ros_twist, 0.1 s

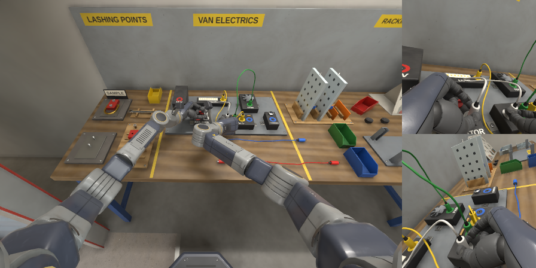R 690 -122 63, 85 -4 -53, -1 -100 6, 1, tips 21 36 124, 16 59 126, 7 45 63, -10 43 56, -22 42 51. L 703 -15 73, 10 -83 -54, -99 -1 -17, 1, tips 19 -36 123, 16 -59 125, 7 -45 63, -10 -43 56, -22 -41 51. Base. Head 0 49. Camera 106 1 613, 66 0 -75, 0 -100 0

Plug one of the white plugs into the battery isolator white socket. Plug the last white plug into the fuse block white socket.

right_twist: {linear: {x: 0.000, y: 0.000, z: 0.000}, angular: {x: 0.00, y: 0.00, z: 0.00}}
right_gripper: {position: 0.000}
right_thumb: {thumb_x: 0.000, thumb_y: 0.000, thumb_z: 0.000}
right_index: {index_x: 0.000, index_y: 0.000, index_z: 0.000}
right_middle: {middle_x: 0.000, middle_y: 0.000, middle_z: 0.000}
right_ring: {ring_x: 0.000, ring_y: 0.000, ring_z: 0.000}
right_little: {little_x: 0.000, little_y: 0.000, little_z: 0.000}
left_twist: {linear: {x: -0.001, y: -0.002, z: -0.006}, angular: {x: 0.00, y: 0.00, z: 0.00}}
left_gripper: {position: 0.000}
left_thumb: {thumb_x: 0.042, thumb_y: 0.002, thumb_z: 0.006}
left_index: {index_x: 0.000, index_y: 0.000, index_z: 0.000}
left_middle: {middle_x: 0.000, middle_y: 0.000, middle_z: 0.000}
left_ring: {ring_x: 0.000, ring_y: 0.000, ring_z: 0.000}
left_little: {little_x: 0.000, little_y: 0.000, little_z: 0.000}
cmd_vel: {linear: {x: 0.000, y: 0.000}, angular: {z: 0.00}}
head: {pan: 0.00, tilt: 0.00}
